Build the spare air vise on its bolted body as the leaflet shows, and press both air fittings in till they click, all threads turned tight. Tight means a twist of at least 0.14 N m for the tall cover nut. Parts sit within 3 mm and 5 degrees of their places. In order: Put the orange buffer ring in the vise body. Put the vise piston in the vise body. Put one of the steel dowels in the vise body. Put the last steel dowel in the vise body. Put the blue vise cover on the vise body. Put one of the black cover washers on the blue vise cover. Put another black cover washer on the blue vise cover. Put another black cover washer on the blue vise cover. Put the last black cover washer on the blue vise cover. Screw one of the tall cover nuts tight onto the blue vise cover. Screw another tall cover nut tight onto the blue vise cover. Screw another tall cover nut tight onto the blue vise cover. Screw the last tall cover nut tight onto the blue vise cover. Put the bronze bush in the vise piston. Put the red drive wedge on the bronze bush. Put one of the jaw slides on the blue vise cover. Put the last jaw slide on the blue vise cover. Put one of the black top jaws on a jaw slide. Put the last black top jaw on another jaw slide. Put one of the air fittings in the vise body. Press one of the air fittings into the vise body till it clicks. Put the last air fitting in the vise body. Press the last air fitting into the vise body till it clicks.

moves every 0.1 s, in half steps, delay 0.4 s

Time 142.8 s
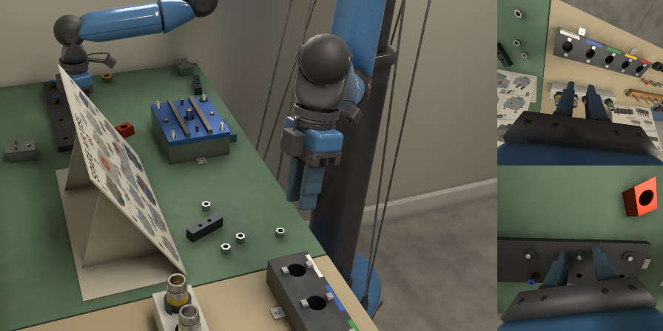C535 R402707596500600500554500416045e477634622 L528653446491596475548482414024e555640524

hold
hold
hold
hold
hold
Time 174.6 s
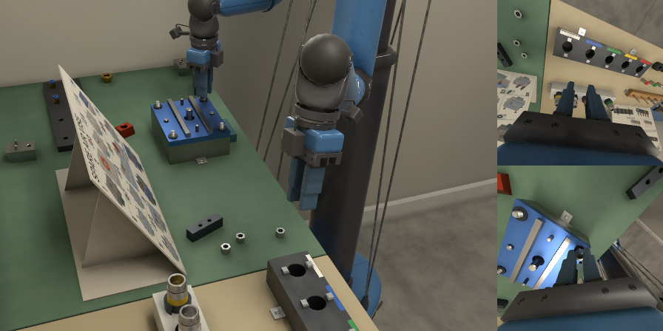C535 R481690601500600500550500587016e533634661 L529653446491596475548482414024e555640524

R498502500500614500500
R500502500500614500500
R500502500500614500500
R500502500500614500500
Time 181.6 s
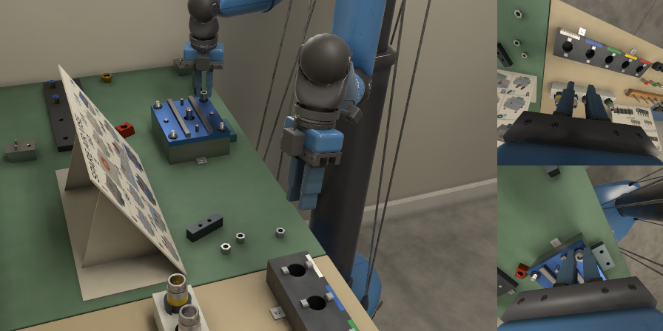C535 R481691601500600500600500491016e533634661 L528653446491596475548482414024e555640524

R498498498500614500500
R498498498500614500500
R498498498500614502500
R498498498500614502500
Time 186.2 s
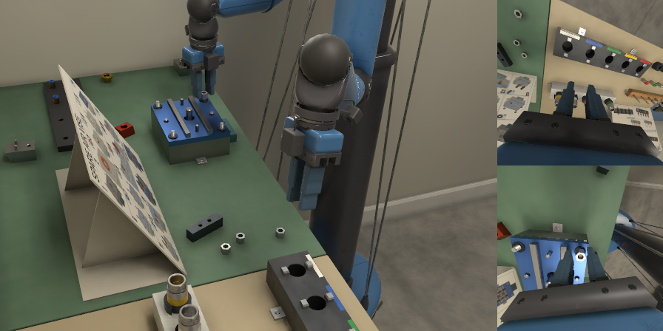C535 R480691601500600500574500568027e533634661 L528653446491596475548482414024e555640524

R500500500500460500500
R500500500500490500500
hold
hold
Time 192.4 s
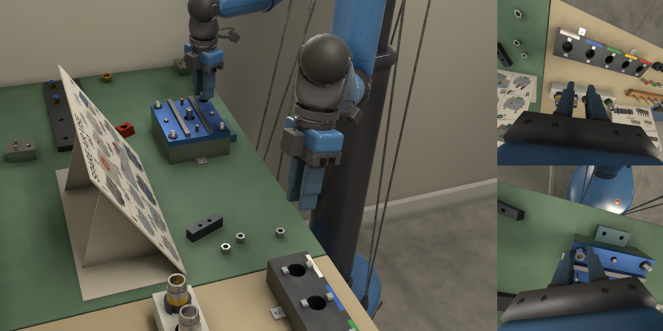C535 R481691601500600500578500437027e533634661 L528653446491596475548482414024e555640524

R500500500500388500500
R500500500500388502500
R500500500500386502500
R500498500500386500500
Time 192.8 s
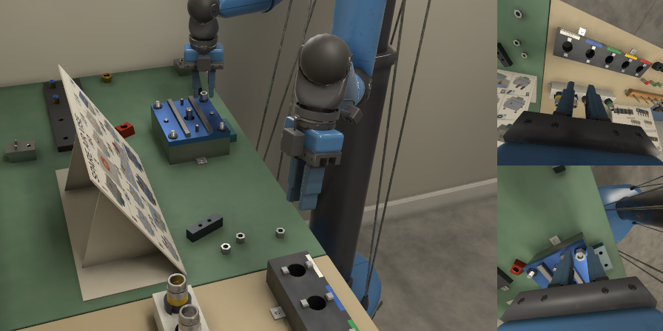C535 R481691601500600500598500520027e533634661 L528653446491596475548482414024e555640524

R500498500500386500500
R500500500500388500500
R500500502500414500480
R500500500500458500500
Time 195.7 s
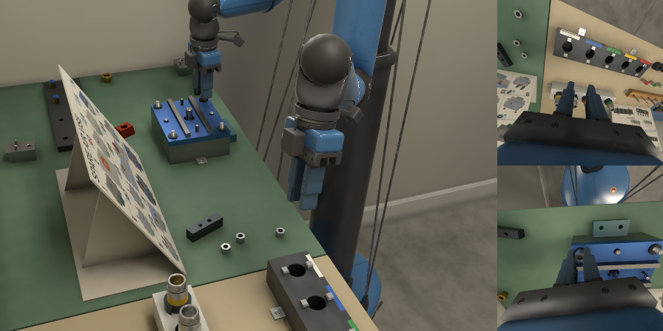C535 R481691601500600500537500407016e533634661 L529653446491596475548482414024e555640524

R498500500500614500500
R498500500500614500500
R498500500500614500500
R498500500500614500500
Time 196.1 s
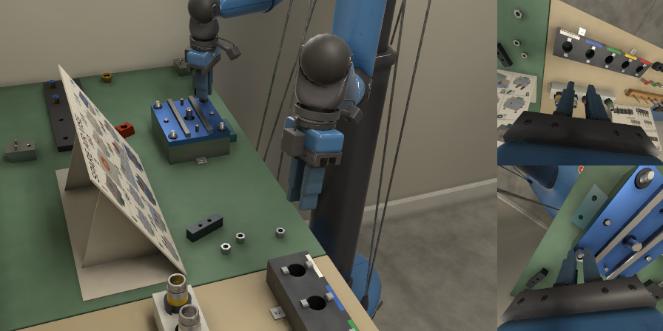C535 R481691601500600500453500412016e533634661 L529653446491596475548482414024e555640524

R498500500500614500500
R498500500500588500500
R500500500500540500500
hold
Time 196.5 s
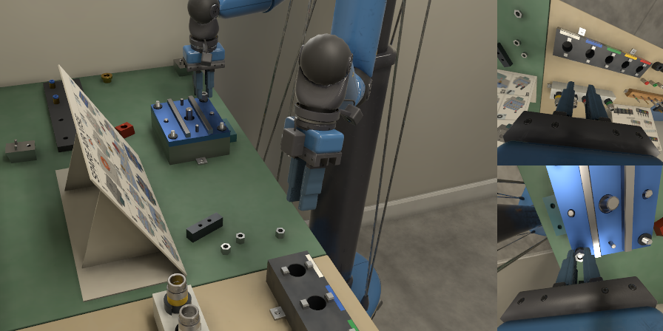C535 R481691601500600500402500479016e533634661 L529653445491596475548482414024e555640524

hold
R500500500500500500511
hold
hold
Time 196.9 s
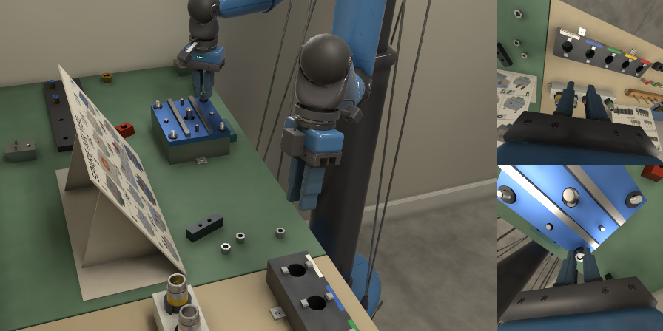C535 R481691601500600500404500529016e533634661 L528653446491596475548482414024e555640524

hold
R500498500500492500500
R500498500500452500500
R500500500500408500500
R500500502500390502500
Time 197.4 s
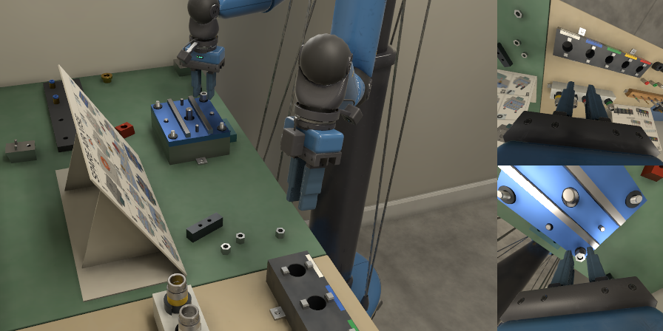C535 R481691601500600500404500529027e533634661 L528653446491596475548482414024e555640524

R500500502500388502500
R500500500500386500500
R500500500500386500500
R500500500500386500500
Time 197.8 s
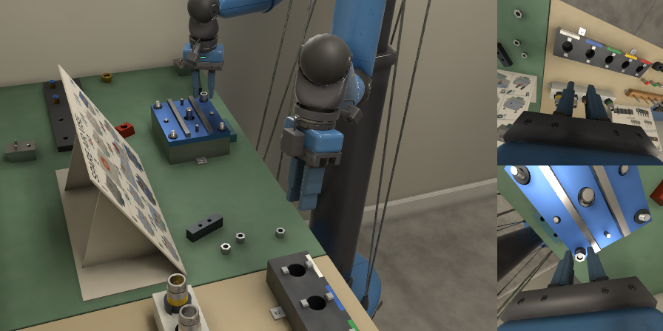C535 R481691601500600500400500493027e533634661 L528653446491596475548482414024e555640524

R500500500502386500500
R500498500502388500500
R500498500500388500500
R500500500500386500500
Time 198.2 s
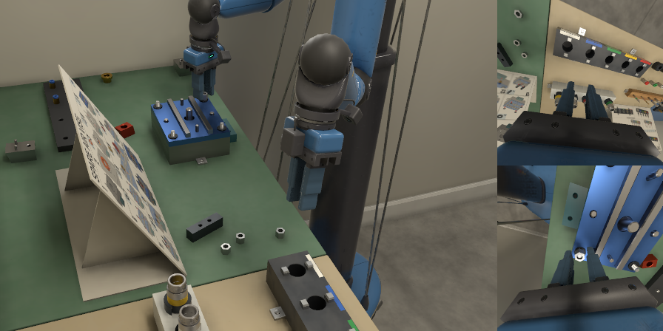C535 R481691601500600499441499419027e533633662 L528653446491596475548482414024e555640524

R500500500500386500500
R500500500500386500500
R500500500500386500500
R500500500500386500500
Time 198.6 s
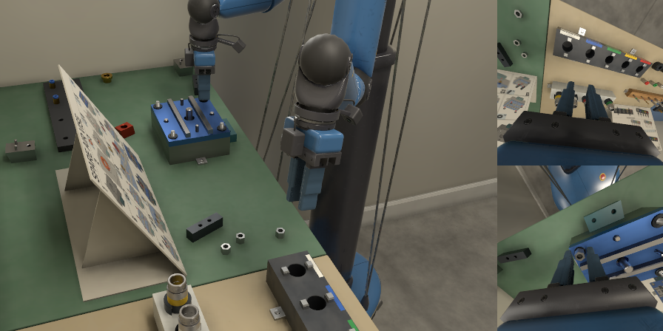C535 R481691601500600500523500403027e533634661 L528653446491596475548482414024e555640524

R500500500500388500500
R500500500500388500500
R500498500500386500500
R500498500500386502500
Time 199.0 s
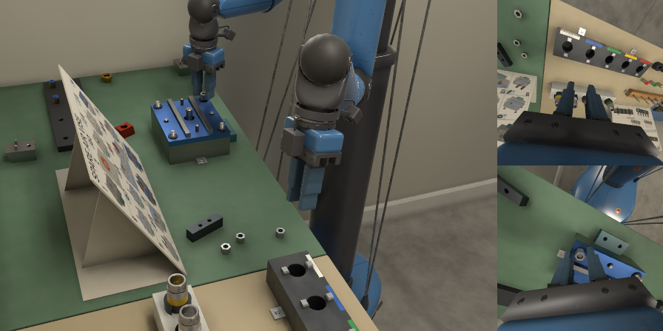C535 R481691601500600500590500456027e533634661 L528653446491596475548482414024e555640524

R500500500500386502500
R500500502500386500500
R500500500500388500500
R500500500500388500500
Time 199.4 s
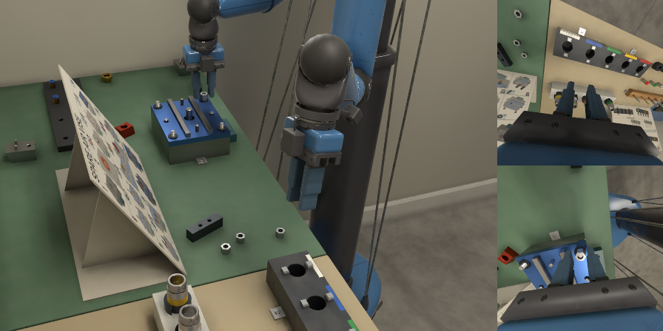C535 R481691601500600500592500540027e533634661 L528653446491596475548482414024e555640524

R500500500500394500480
R500500500500434500500
hold
hold
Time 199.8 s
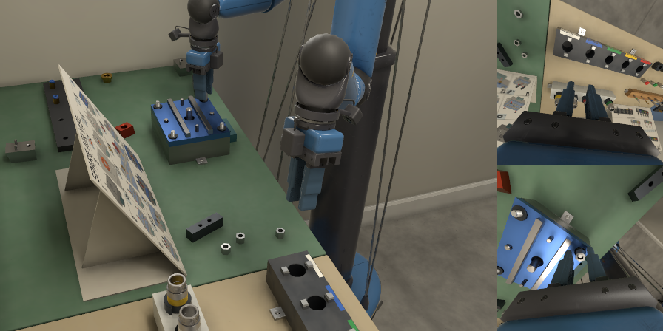C535 R481691601500600500528500596027e533634661 L528653446491596475548482414024e555640524

R500498500500500500500
hold
R500498500500508500500
R500498500500546500500
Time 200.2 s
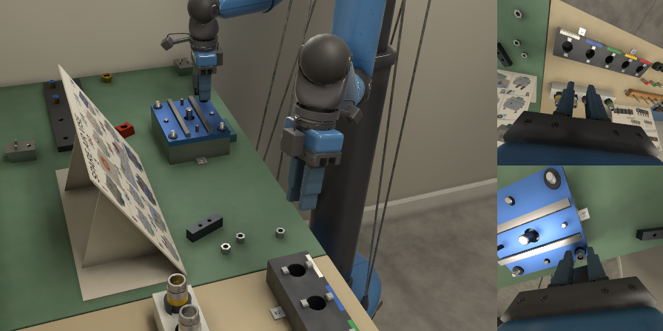C535 R481691601500600500478500597027e533634661 L528653446491596475548482414024e555640524

R500498500500588500500
R500498500500606500500
R500498500500608500500
R500498498500608500500
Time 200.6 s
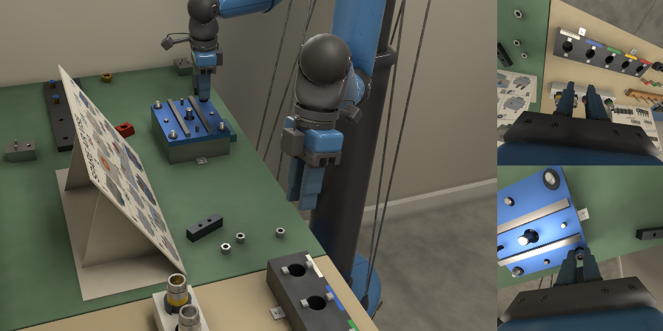C535 R480691601500600500480500598016e533634661 L528653446491596475548482414024e555640524

R500498498500608500500
R500498498500610500500
R500498498500610500500
R500498498500608500500
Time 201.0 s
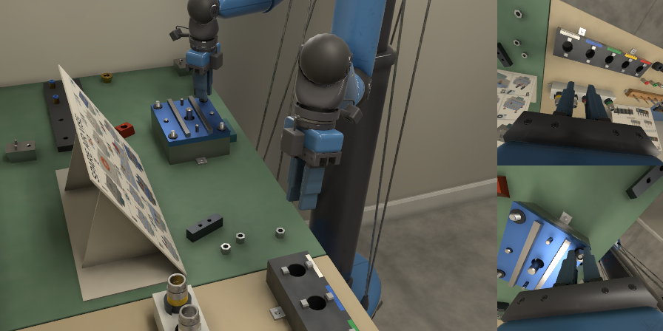C535 R481691601500600500551500586016e533634661 L528653446491596475548482414024e555640524

R500498498500608500500
R500498498500608500500
R500498498500608500500
R498498498500610500500
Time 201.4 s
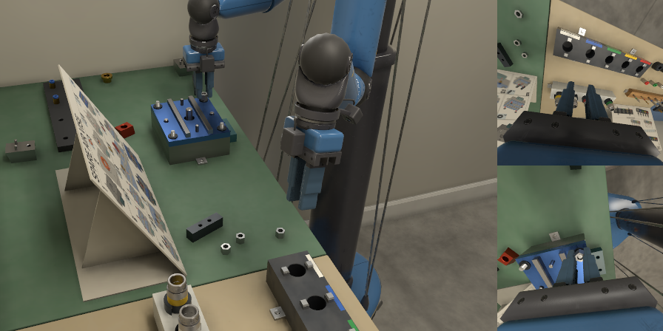C535 R481691601500600500598500519016e533634661 L528653446491596475548482414024e555640524

R498498498500610500500
R498498498500608500500
R498498498500608502500
R498498498500608502500
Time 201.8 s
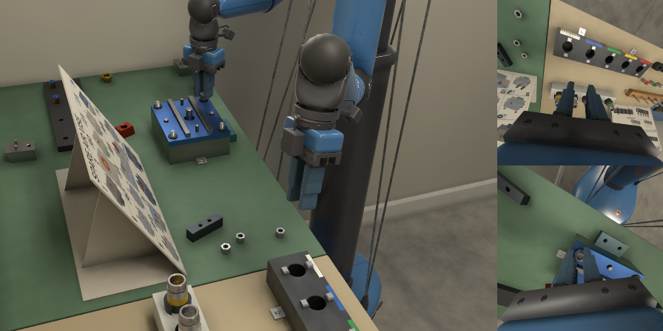C535 R481692601500600500580500440016e533634661 L528653446491596475548482414024e555640524

R498498498500608500500
R498498498500610500500
R498498500500608500500
R498498500500608500500
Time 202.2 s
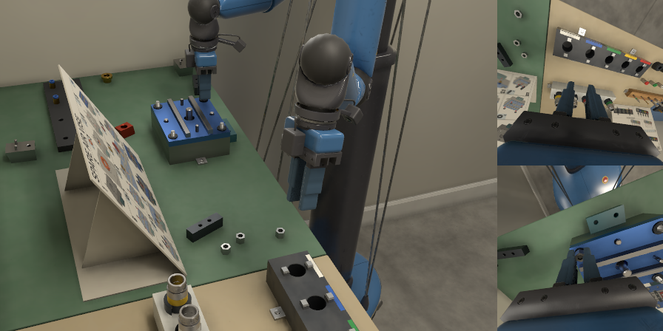C535 R481692601500600500510500400016e533634661 L529653446491596475548482414024e555640524

R498498500500606500500
R498498500500588502500
R498498500500568502500
R498498500500550500500
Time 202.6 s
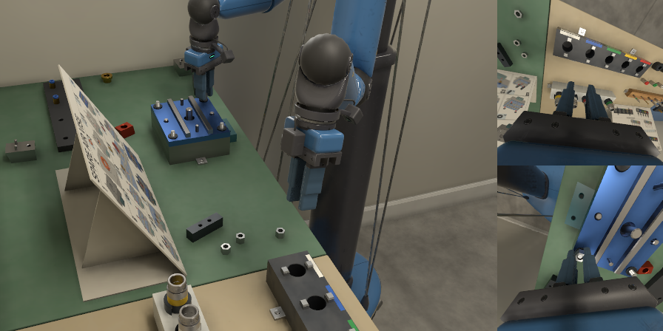C535 R481692601500600500433500426016e533634661 L529653446491596475548482414024e555640524

R498498500500540500500
R498498500500532500500
R500498500500526500500
hold
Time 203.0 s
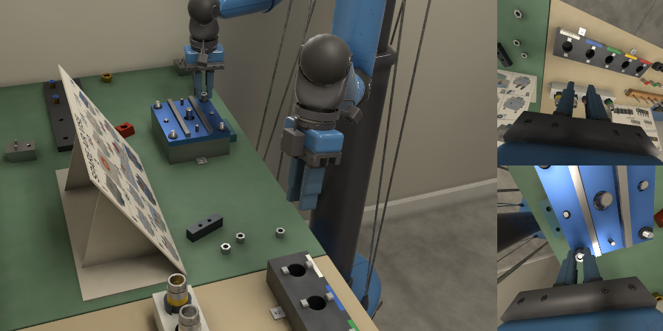C535 R481692601500600500401500484016e533634661 L528653446491596475548482414024e555640524

R500498500500506500500
hold
hold
hold
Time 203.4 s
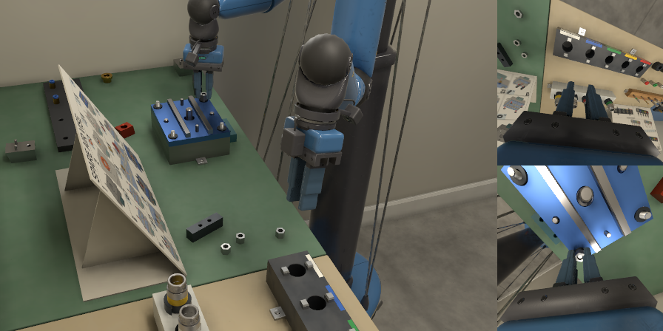C535 R481692601500600500400500508016e533634661 L528653446491596475548482414024e555640524

hold
hold
R500496500
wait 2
R500496500500510500500
R500496500500516500500
R500496500500520500500
R500496500500520502500
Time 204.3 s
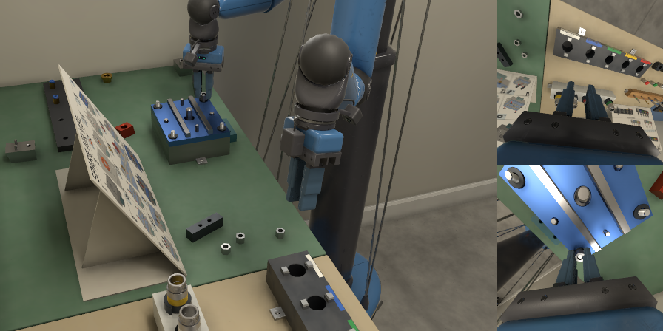C535 R481692601500600500401500510016e533634661 L528653446491596475548482414024e555640524

R500496500500514502500
R500498500500506500500
hold
hold
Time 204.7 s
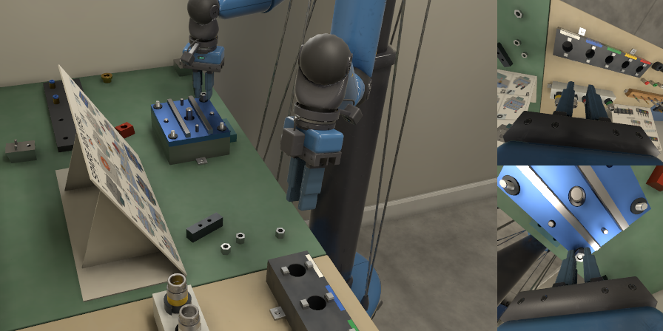C535 R481692601500600500402500521017e533634661 L528653446491596475548482414024e555640524

R500496500500502500510
hold
hold
hold
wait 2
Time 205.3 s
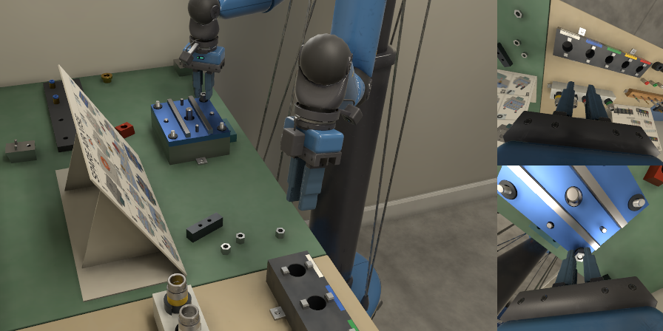C535 R481692601500600500403500524017e533634662 L528653446491596475548482414024e555640524

hold
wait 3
R500502502
hold
R500500500
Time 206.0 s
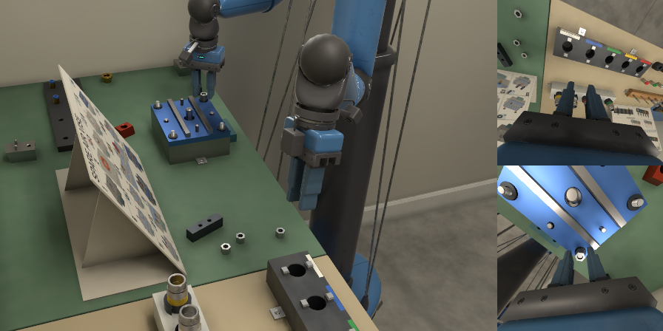C535 R481691601500600500403500525027e533634661 L528653446491596475548482414024e555640524

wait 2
R498478502500498500500 L500512514502494500515
R493458509500494500500 L500530530506488499500
R474456534500476500500 L498548549508482497500
R453462559500456500500 L498562563510474497500
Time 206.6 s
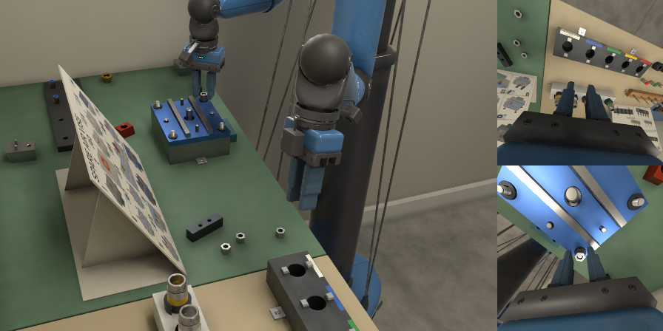C535 R481691601500600500403500525027e533634661 L528653446491596475548482414024e555640524

R441470570500448500500 L497568569512472498500
R437476575500444500500 L497568569512472498500
R436480577502442500500 L495568569512472498500
R434480577502440502500 L495570569512472500500
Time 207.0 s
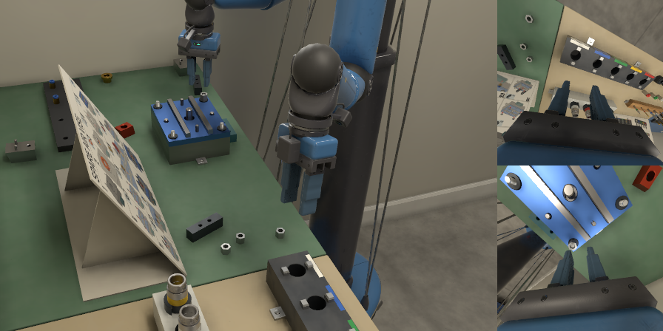C535 R476683606500600500401500512027e536633659 L528661454495598479557485419039e557641530

R432480580502440502500 L495570571512472502500
R432480582502440500500 L494570573512472502500
R432484582504440501500 L493566571510472503500
R434492579504442503500 L495564565510474503500
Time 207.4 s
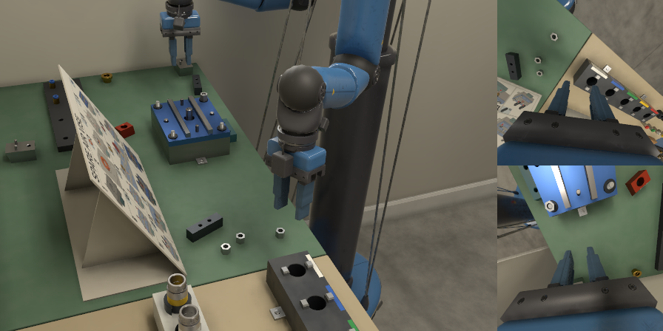C535 R463678623500600499405500469027e540635643 L528677469500599487574491433039e562641543

R444520566502450502500 L497556551508478503500
R458552550502462498500 L499548534506486503500
R475564527502478498500 L498538516504492501500
R489562510 L499526504
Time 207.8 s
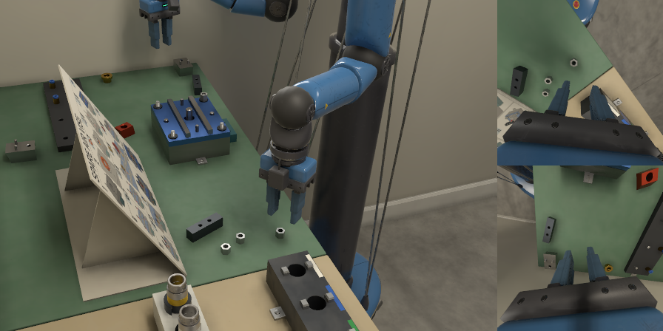C535 R448674640499600499428499430027e526640633 L526692485501600496586497450039e569640553

R498548502 L500512500
R502532500
R502516500
hold
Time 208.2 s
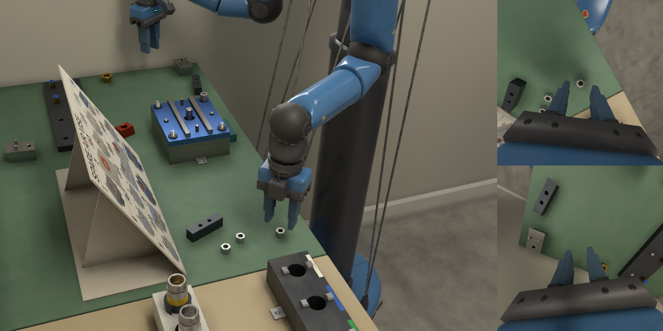C535 R440685650500600499447500415027e517641632 L526702491500600500591500459039e572639556

hold
L500500500
R500498500500498500500
L500506500
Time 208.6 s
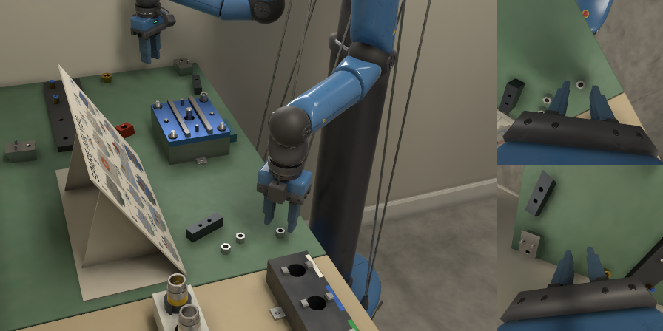C535 R441691650500600500447500415027e518641632 L526703491500600500591500459039e572639556

R500500500 L502518502500498500500
L502526502500496500500
L500524500
L500516500500498500500
hold
